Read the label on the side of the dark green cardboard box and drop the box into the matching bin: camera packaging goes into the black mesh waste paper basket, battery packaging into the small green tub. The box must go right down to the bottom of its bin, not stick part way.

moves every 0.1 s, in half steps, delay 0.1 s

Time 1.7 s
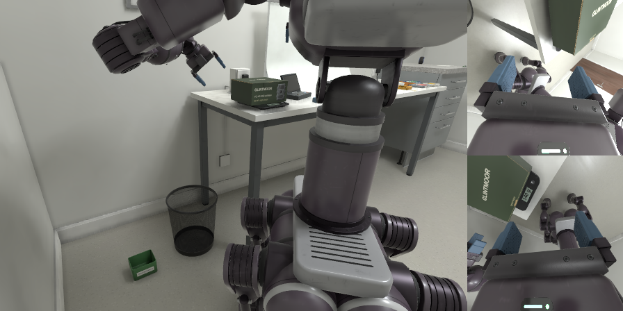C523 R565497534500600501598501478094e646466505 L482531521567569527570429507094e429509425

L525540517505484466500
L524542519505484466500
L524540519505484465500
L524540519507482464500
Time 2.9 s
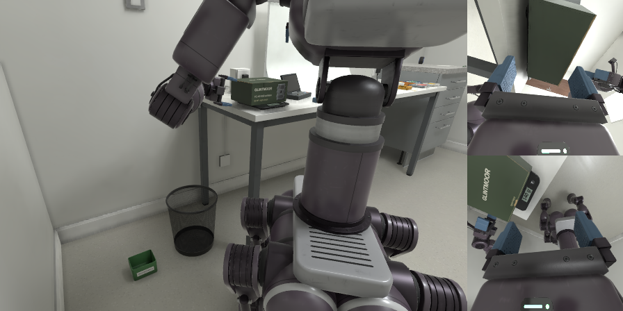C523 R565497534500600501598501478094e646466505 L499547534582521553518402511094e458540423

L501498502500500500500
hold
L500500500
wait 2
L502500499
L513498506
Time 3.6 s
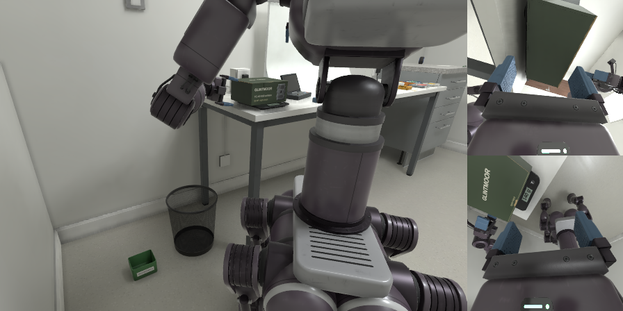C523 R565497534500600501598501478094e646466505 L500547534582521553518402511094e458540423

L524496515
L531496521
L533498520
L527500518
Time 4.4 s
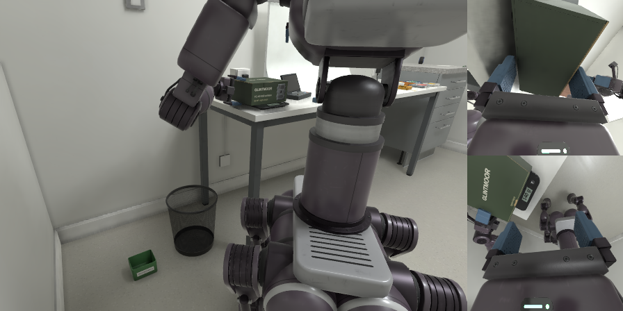C523 R565497534500600501598501478094e646466505 L509547540583515553513401508094e464544428

L508504506512500481500
L508504506509500484500
L506502504506500487497
hold
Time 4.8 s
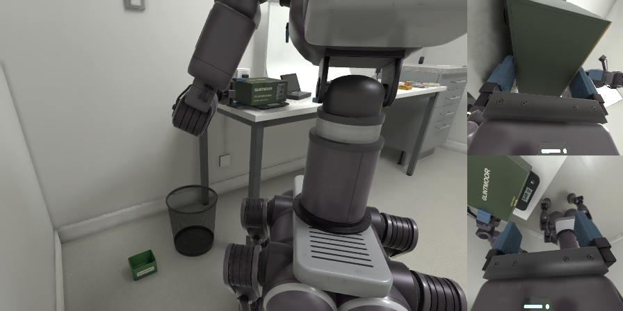C523 R566497534500600501598501478094e646466505 L510547541584501554501400500094e472548429

L503500501
L500500500498500501497
hold
L500500500498500501497
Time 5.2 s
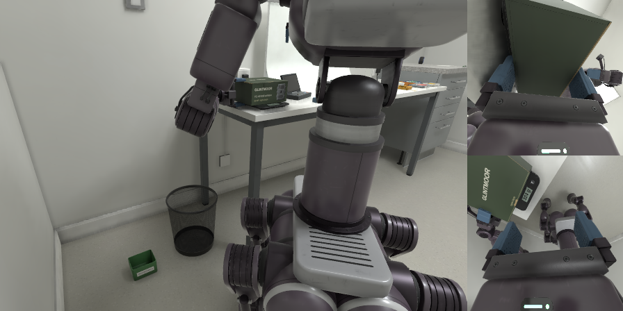C523 R566497534500600501598501478094e646466505 L510547541584499554500400500092e472548429

hold
hold
L495484498
L485466493
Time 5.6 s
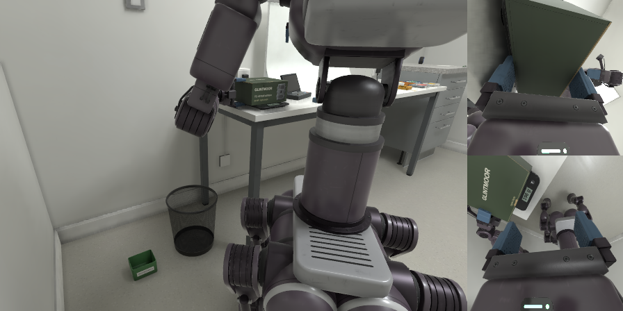C523 R565497534500600501598501478094e646466505 L510546540584500554500400500092e471548429

L467444484499500503500
L450432477496500506500
L433426472495500510500
L424428469493500511500
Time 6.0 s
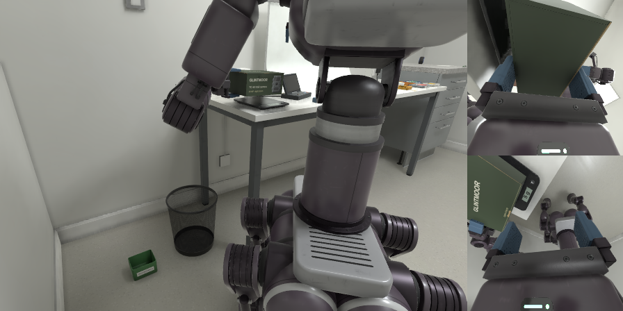C523 R565497534500600501598501478094e646466505 L501533536584505554505400503092e461542425

L419430467491500511500
L415432468492500513500
L409444468489500518500
L404462468486500522500
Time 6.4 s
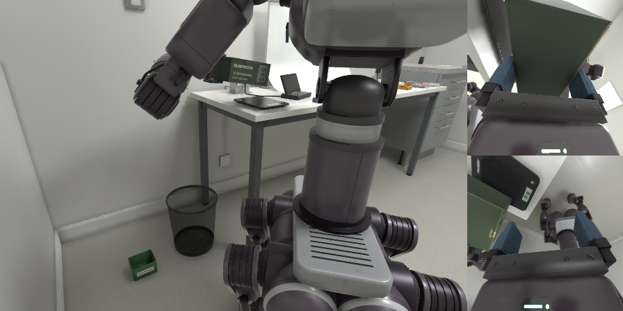C523 R565497534500600501598501478094e646466505 L483520529583519553516402510092e445529420

L400486467484500527500
L401508471481500530500
L407530475480500533500
L414548479480500533500
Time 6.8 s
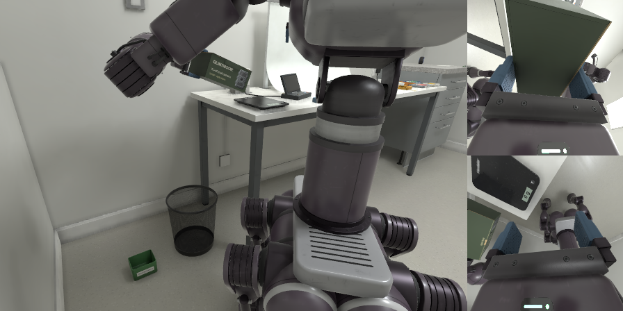C523 R565497534500600501598501478094e646466505 L463520523576543548536410523092e434515415

L425562484480500533500
L436570486480500533500
L449578492480500533500
L458586495480500533500
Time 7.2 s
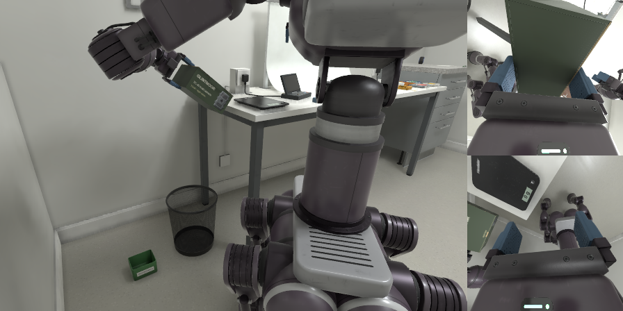C523 R565497534500600501598501478094e646466505 L449535520563566540556425535092e429506415

L471594502480500533500
L481602507480500533500
L493606511481500530500
L501610515481500530500
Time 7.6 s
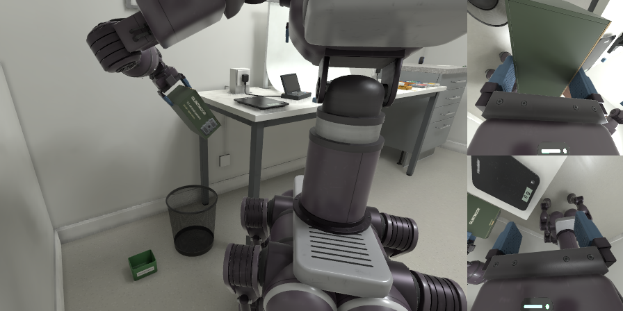C523 R565497534500600501598501478094e646466505 L445556522546584529571446545092e427504422

L505612515481500530500
L508610516481500532500
L507610514481500530500
L507610514481500530500
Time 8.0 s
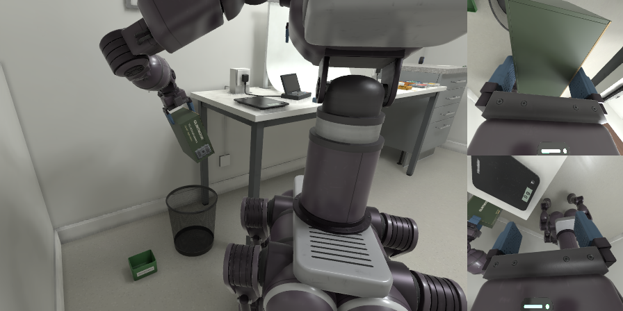C523 R565497534500600501598501478094e646466505 L446579525525595516580470551092e429510435

L507610514481500530500
L510608516481500530500
L510606518483500525500
L512604517488500519500
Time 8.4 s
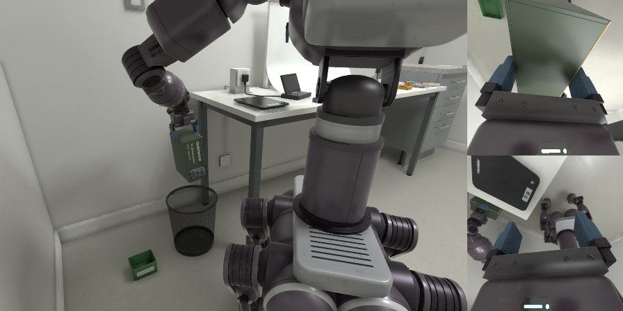C523 R565497534500600501598501478094e646466505 L448602529505600503584494554092e438520449

L513592512493500511500
L512574511
L510552509
L506536506
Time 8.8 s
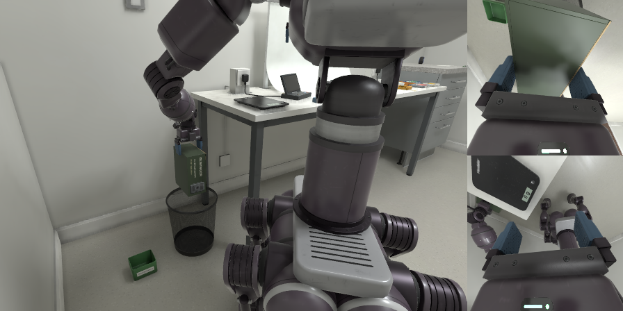C523 R565497534500600501598501478094e646466505 L450619532500600500584500554092e447528457

L504518501
hold
L500498500
hold
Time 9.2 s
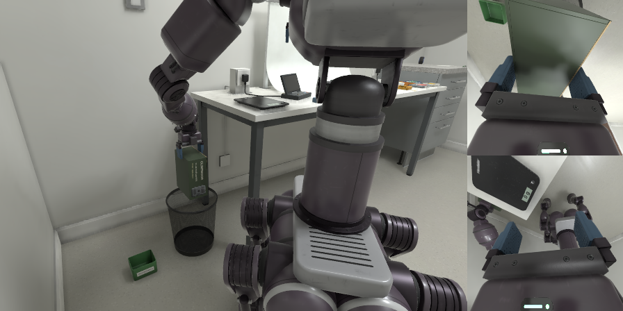C523 R566497534500600501598501478094e646466505 L451621532500600500584500554092e449529458

R500502500 L500500500
R501514502498500501500e502508506 L499510496498500501500e500508500
R501530502e506522517 L499528492e499526498
R501550504496500501500e510544530 L498546488496500501500e498542494
R501560504e511556537 L499556490e499552496
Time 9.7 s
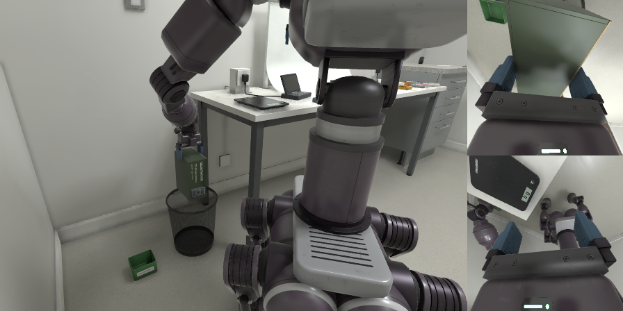C523 R565502534499600499598501478094e647471508 L451625530500600499584501554092e449534457

R501560502498500501500e511560537 L498558494498500501500e500552500
R499552498e508558535 L499552498e499548503
R500546500e506558536 L499546498e494544502
R501540502e504556537 L500540500e491540499
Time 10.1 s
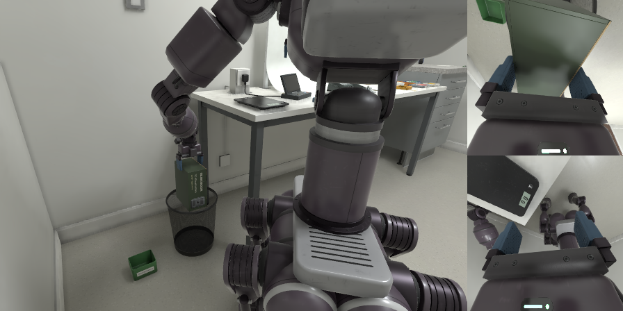C523 R566514534499600498598501478094e649483515 L450637529500600497584502554092e449544457

R500538500e502556535 L500538500e492540501
R499538498e502556535 L499538503e494540502
R499538498e499556534 L501538504e494540502
R499536498e499556534 L502536506e494540502
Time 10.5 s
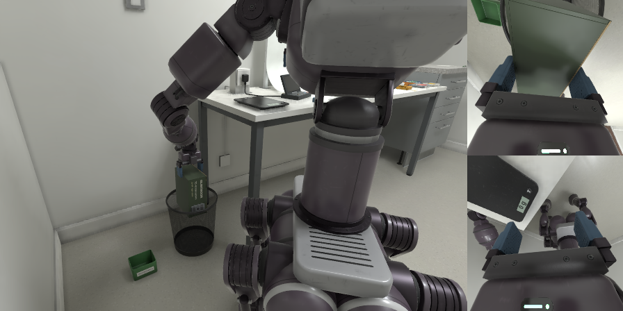C523 R566523534499600498598501478094e650495523 L450646529499600497584502554092e448553458

R499534498502500499500e497552533 L501534510502500499500e494540502
R499526498504500499500e497546533 L502528512504500499500e494536500
R499512498504500499500e495532527 L503516514e491528499
R499496498 L502500512504500499500e496514499
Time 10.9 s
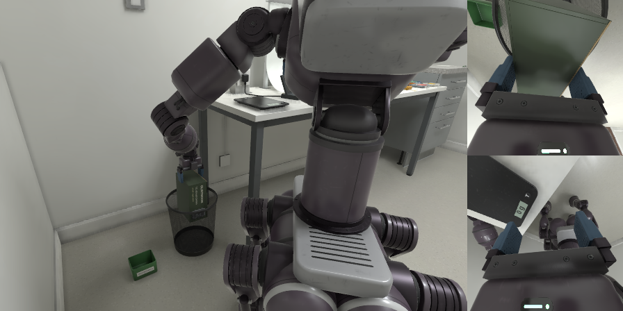C523 R565529534499600500598501478094e650505529 L450653531500600499584501554092e446560458

R499492498502500499500 L503494508
hold
L500506494
hold
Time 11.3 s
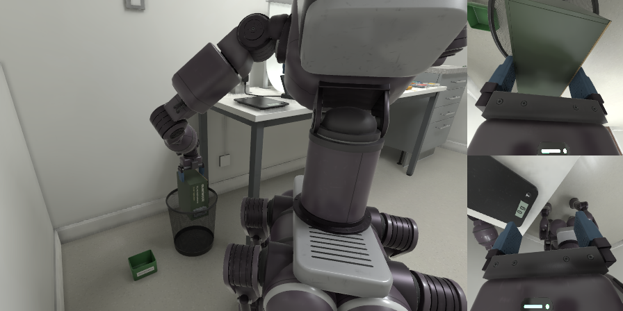C523 R565528534500600501598501478094e649504530 L451652532500600500584499554092e446560458

R500502500 L500506500
L498520501
L498544501
L498568501
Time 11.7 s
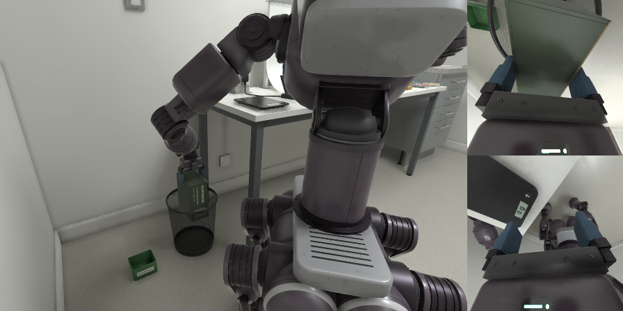C523 R565528534500600501598501478094e649504530 L451655532500600500584500554092e448563460

L498584501
L500592500
L500592500
L501584497
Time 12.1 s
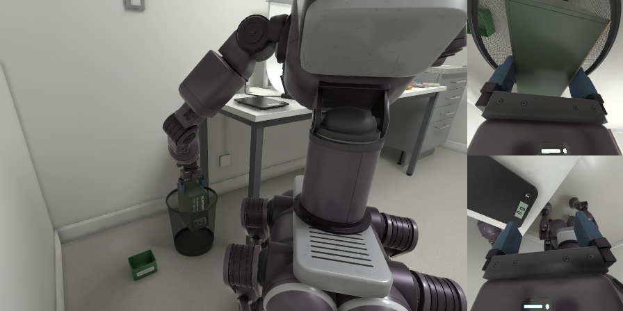C523 R565528534500600501598501478094e649505530 L450673533501600500584499554092e459571468

L500570500
L499552498501502502500
L500534500
L499516498
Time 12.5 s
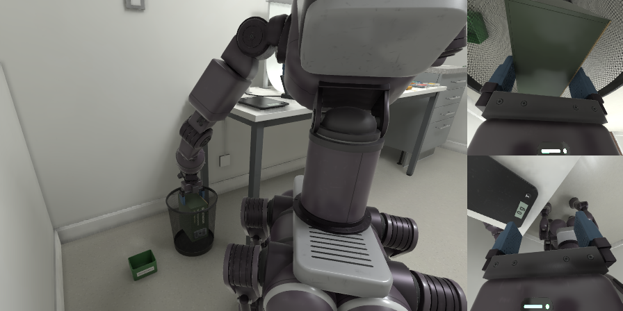C523 R565528534500600501598501478094e649505530 L450686533500600501585500553092e468576477

hold
hold
hold
hold
L500500500
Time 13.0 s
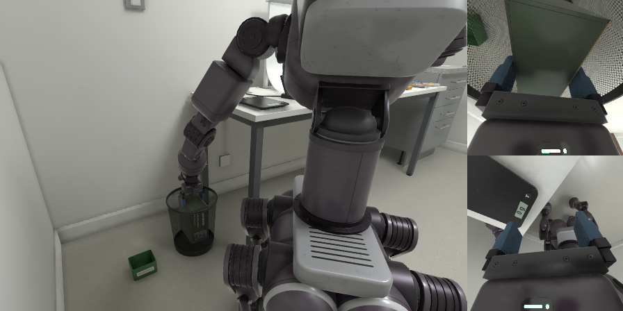C523 R565528534500600501598501478094e649505530 L450687533500600501585500553092e469576478

L500496500
L497480499
L494460496
L490436495
L487418494
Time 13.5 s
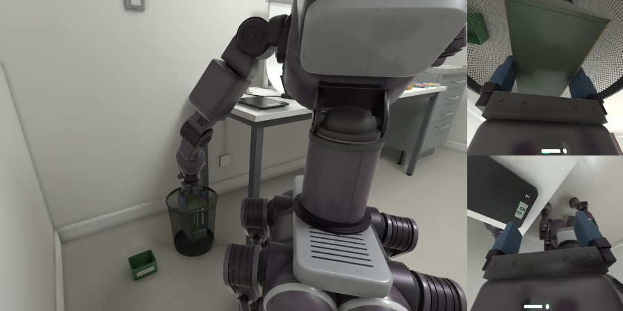C523 R565528534500600501598501478094e649505530 L450682532500600500585500553092e462573471

L487408494
L489408493
L490418495
L492434494
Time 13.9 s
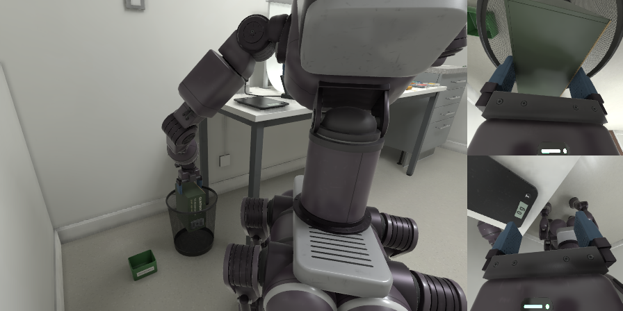C523 R565528534500600501598501478094e649505530 L447663531500600500585500553092e450564460

L495452498
L495468498
L497484499
hold
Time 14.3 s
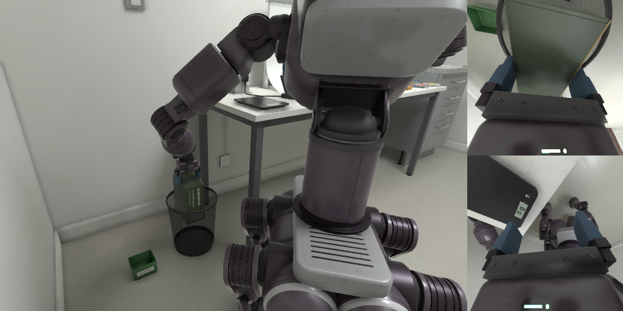C523 R565529534500600501598501478094e649505530 L446654530500600501585500553092e446560457

hold
L501516502500500500496
L506536504
L510562505
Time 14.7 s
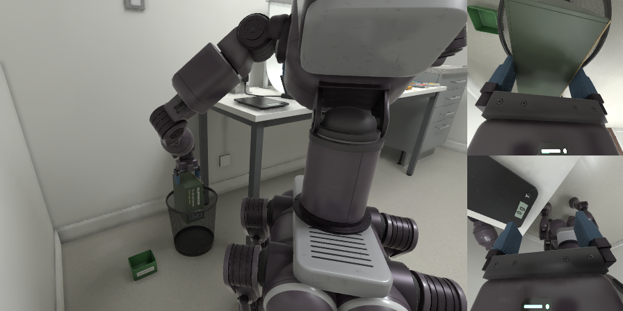C523 R565528534500600501598501478094e649505530 L446656530500600500585500553092e448562458

L511578507
L511588507
L513588506
L512580504
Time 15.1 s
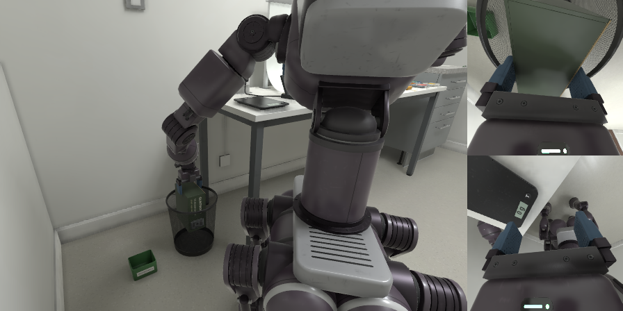C523 R565528534500600501598501478094e649505530 L448673532500600500585500553092e459571467

L510570505
L506552504
L505534502498500501510
L502516499
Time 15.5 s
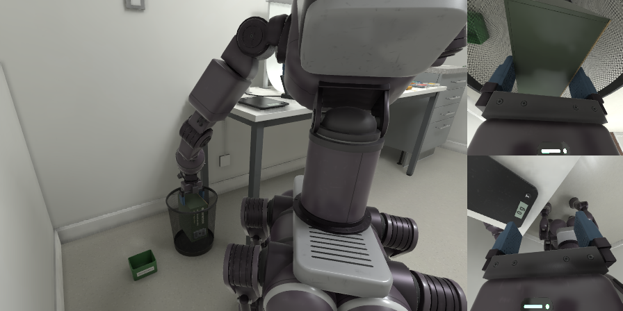C523 R565529534500600501598501478094e649505530 L450686532500600500585500553092e468576477

hold
hold
L500500500
hold
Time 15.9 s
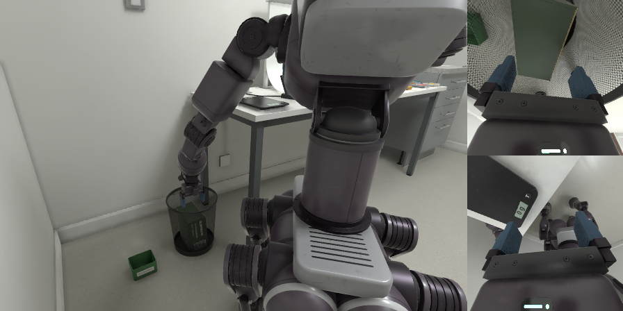C523 R565528534500600501598501478094e649505530 L451687533500600500585500553094e469576478

hold
R500500500
hold
hold
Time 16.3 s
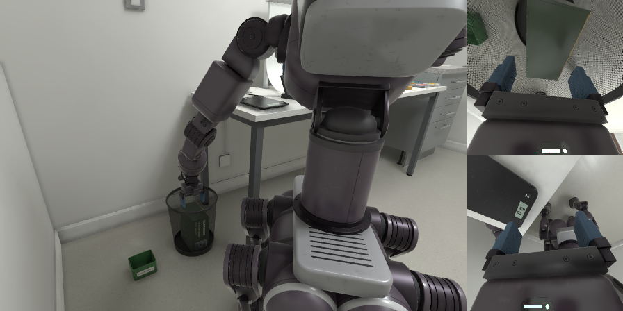C523 R565529534500600501598501478094e649505530 L451687533500600500585500553094e469576478

hold
hold
hold
hold
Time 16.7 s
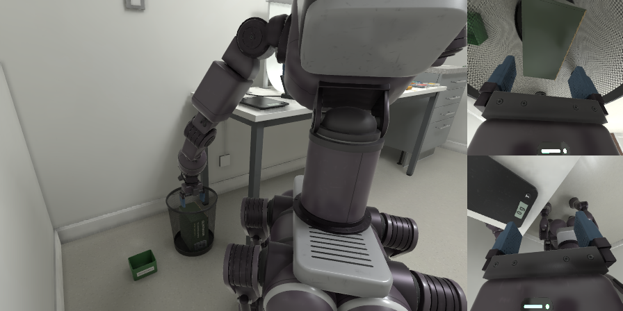C523 R565529534500600501598501478094e649505530 L451687533500600500584500553094e469576478

hold
L497484499
L495464498
L490440495
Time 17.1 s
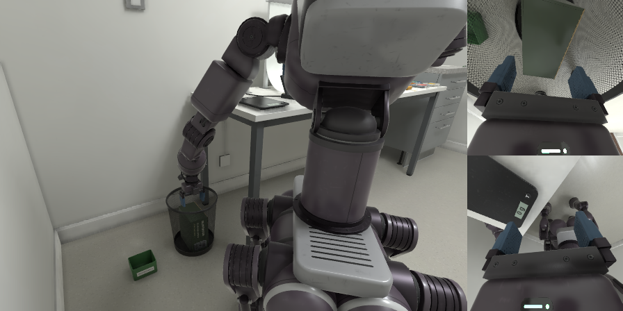C523 R565529534500600501598501478094e649505530 L450684532500600500584500554094e466575474

L488422496
L487410494e429454442
L487406494
L489416493
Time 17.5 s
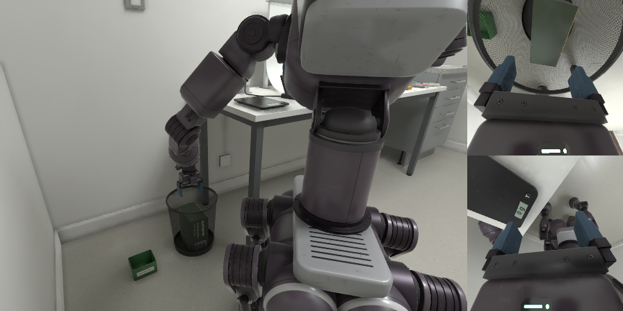C523 R566529534500600501598501478094e650505530 L448667531499600500585501553094e452566463

L490428495
L493448498
L496464499
L497482499
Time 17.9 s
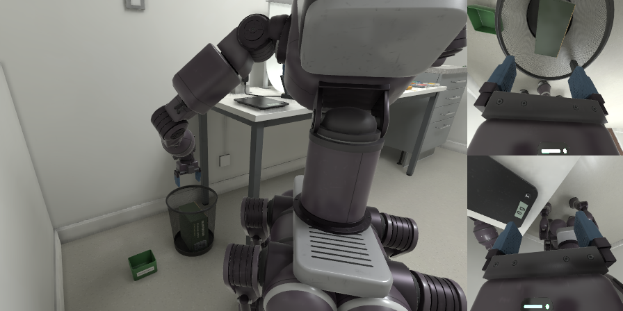C523 R565529534499600501598501478094e649505530 L446655530500600500585500553094e446560458

hold
hold
hold
hold
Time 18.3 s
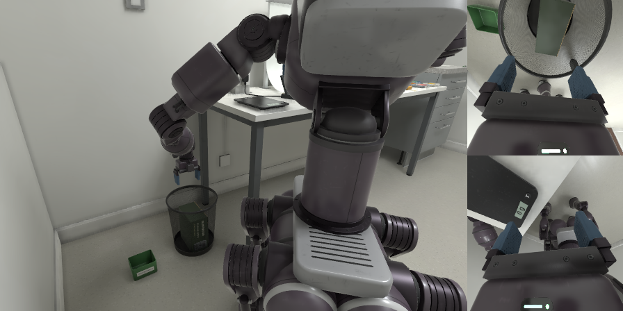C523 R565529534500600501598501478094e649505530 L446654530500600500585500553094e446560457

hold
hold
hold
hold
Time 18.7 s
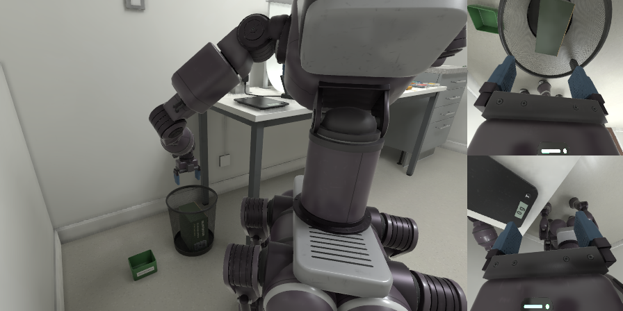C523 R565529534500600501598501478094e649505530 L446654530500600500585500553094e446560457

hold
hold
hold
hold
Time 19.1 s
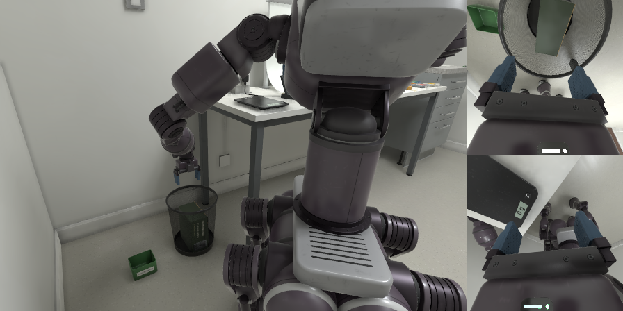C523 R565529534500600501598501478094e649505530 L446654530500600500585500553094e446560458

done
